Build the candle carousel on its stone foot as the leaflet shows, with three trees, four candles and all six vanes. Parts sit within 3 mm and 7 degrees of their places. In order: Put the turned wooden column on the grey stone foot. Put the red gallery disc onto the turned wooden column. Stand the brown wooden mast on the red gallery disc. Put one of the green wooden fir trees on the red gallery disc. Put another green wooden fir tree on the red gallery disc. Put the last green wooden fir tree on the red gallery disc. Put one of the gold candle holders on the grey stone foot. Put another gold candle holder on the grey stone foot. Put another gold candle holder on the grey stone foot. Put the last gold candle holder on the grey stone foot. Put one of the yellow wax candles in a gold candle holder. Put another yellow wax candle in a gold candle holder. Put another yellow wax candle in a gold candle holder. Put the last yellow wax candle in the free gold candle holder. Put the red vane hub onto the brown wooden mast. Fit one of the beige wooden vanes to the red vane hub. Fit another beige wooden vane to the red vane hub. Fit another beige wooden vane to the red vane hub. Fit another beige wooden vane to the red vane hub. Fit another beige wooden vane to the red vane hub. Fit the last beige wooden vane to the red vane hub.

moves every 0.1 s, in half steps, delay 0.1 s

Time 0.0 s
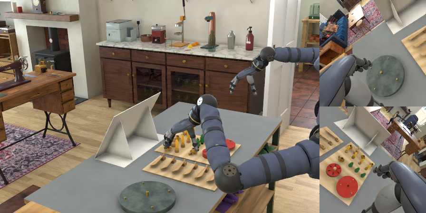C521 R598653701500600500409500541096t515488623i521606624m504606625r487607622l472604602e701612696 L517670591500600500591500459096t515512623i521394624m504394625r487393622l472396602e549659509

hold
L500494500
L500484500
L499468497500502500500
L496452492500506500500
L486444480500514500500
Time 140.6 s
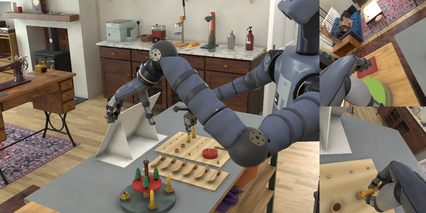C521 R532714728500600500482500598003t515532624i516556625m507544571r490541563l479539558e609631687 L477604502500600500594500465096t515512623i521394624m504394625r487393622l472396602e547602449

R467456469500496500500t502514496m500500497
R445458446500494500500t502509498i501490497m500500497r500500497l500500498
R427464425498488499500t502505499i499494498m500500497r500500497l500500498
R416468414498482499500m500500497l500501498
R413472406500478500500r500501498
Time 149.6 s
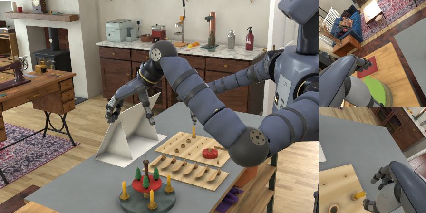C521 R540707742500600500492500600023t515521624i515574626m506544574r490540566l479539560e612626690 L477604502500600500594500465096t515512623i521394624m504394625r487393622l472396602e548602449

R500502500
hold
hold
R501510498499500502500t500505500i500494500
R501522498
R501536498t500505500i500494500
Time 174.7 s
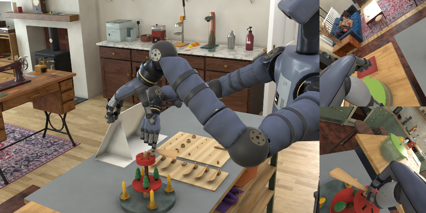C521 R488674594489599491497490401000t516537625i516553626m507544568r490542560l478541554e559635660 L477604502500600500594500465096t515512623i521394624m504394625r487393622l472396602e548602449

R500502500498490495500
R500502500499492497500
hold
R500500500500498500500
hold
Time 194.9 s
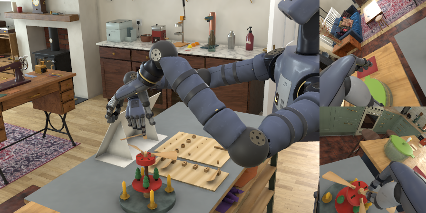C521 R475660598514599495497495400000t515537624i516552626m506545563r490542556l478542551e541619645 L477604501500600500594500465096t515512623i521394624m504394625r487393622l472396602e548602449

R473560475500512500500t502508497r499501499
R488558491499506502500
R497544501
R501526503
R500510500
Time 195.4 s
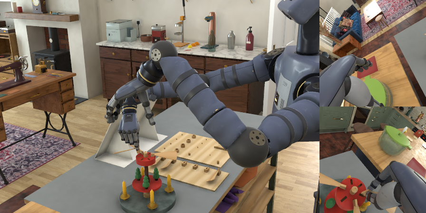C521 R471672595514599494491495401000t515537624i516552626m506545563r489543556l478542551e539622638 L477604502500600500594500465096t515512623i521394624m504394625r487393622l472396602e548602449

hold
hold
hold
R502504501
R504506501497500501500
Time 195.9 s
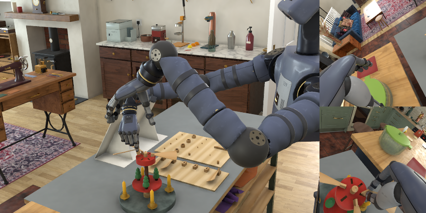C521 R471673594514599494491495401000t515537624i516552626m506545563r489543556l478542551e539623638 L477604502500600500594500465096t515512623i521394624m504394625r487393622l472396602e548602449

R502508501
R500506500
R501504498
R501504498
R498504499
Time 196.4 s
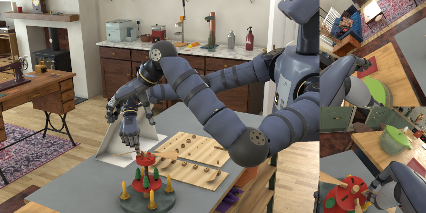C521 R471675594513599493491494401000t515537624i516552626m506545563r489543556l478542551e540624638 L477604502500600500594500465096t515512623i521394624m504394625r487393622l472396602e548602449

R497504501
R499504502499498502500
R502506501501498504500
R506510500500500511500
R509512499500500517500e527518544
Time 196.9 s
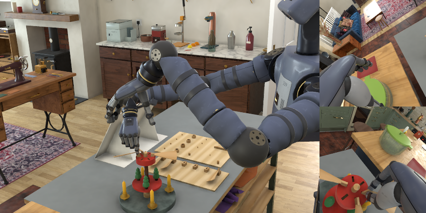C521 R471677594509599493492494401000t515537624i516552626m506545563r489543556l478542551e541626640 L477604501500600500594500465096t515512623i521394624m504394625r487393622l472396602e548602449

R510514502499500519500
R510514502498500516500
R506510502498500510500
hold
hold
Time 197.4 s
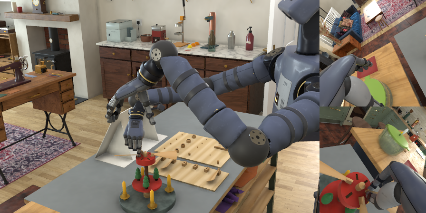C521 R472679595498600493493492401000t515537624i516552626m506545563r489543556l478542551e546629647 L477604502500600500594500465096t515512623i521394624m504394625r487393622l472396602e548602449

hold
hold
Rt502507498i501493497
R500498500t501503499i501497499
Rt500499500i500501500
Rt500498500i500502500
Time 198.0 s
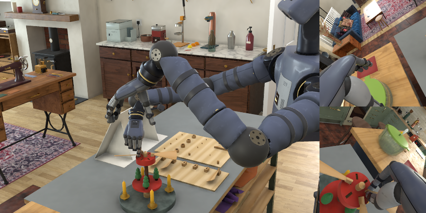C521 R472679595498600493493492401000t515537624i516553626m506545563r489543556l478542551e546629647 L477604502500600500594500465096t515512623i521394624m504394625r487393622l472396602e548602449

Rt500497500i499503500
Rt500496500i499504500
Rt500495500i499509500m500499503r500499502l500499501
Rt500498500i499507500m500500504r500498506l501498505
Rm500498506r500499504l500499503
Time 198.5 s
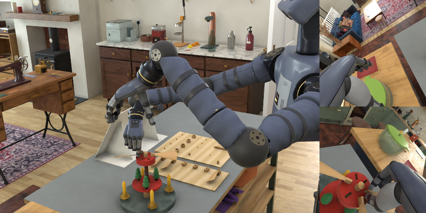C521 R472679594498600493493492401005t515532624i516558626m506544564r490543556l478542551e546629647 L477604502500600500594500465096t515512623i521394624m504394625r487393622l472396602e548602449

R500498500t500498500i499505500m500499506r501497504l501499505
R502490501t500494501i500507500m500500505r501498504l501499504
R502478501m500501504
R501460503500502500500t500496500i500503500r500500502l500500502
R504448512500506500500m500500502r500500502
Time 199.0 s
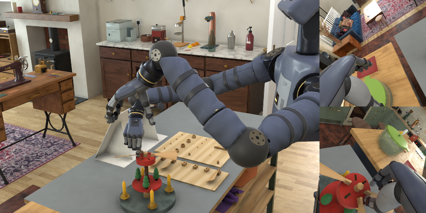C521 R472677595498600493493492401014t515526625i515568626m506543572r491539564l479539558e546629647 L477604502500600500594500465096t515512623i521394624m504394625r487393622l472396602e548602449

R512454543502518501500l500500501
R520470573502534501500r500501501
R525494590501548498500
R525516590501554498500
R525530584501558498500e573500574
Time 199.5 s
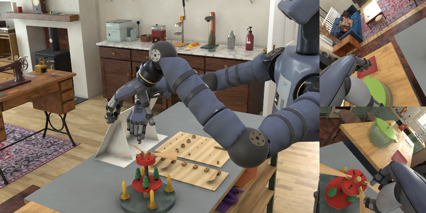C521 R477669610496600495465494406016t515525624i515569626m506543574r491540566l479539560e559627666 L477604502500600500594500465096t515512623i521394624m504394625r487393622l472396602e548602449

R522536578501558498500
R521540578501558498500
R521542576501558498500
R522542578501558498500
R522544578501558498500
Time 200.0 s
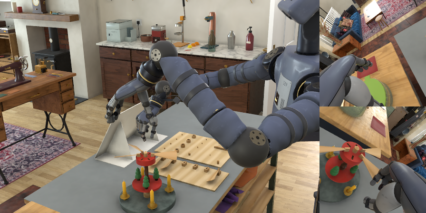C521 R483679631496600498422496438016t515525624i515569626m506543574r491540566l479539560e577626680 L477604501500600500594500465096t515512623i521394624m504394625r487393622l472396602e548602449

R521546576501558498500
R519548575501558498500
R520548573501560498500
R520548573501560496500
R520550573501560496500
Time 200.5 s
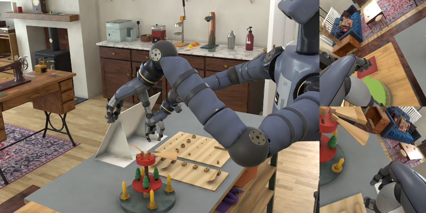C521 R488690650497600500402497481016t515525624i515569626m506543574r491540566l479539560e586626684 L477604502500600500594500465096t515512623i521394624m504394625r487393622l472396602e548602449

R518552573501558498500
R519554571498558499500
R518554568499556497500
R516554561501548498500
R514556554500538500500e500520489
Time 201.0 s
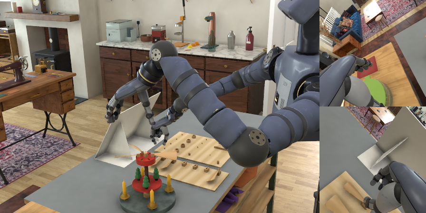C521 R493704669500600500406500533016t515525624i515569626m506543574r491540566l479539560e591632683 L477604502500600500594500465096t515512623i521394624m504394625r487393622l472396602e548602449

R512552543500524500500
R509546529501512498500
R504534512501506498500
R502522505
R500510500
